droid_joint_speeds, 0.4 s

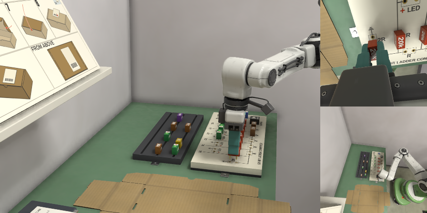R joints 71 85 -99 137 80 -88 67, 707 -75 43, 0 0 -100, 0 -100 0, 15. Torso joints 362. Base. Camera 615 1076 530, 25 -92 -30, -97 -26 0

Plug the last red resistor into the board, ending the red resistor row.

[0.00, -0.01, -0.02, -0.01, -0.02, 0.01, 0.00, 1.00, 0.000, 0.000, 0.000, 0.000]
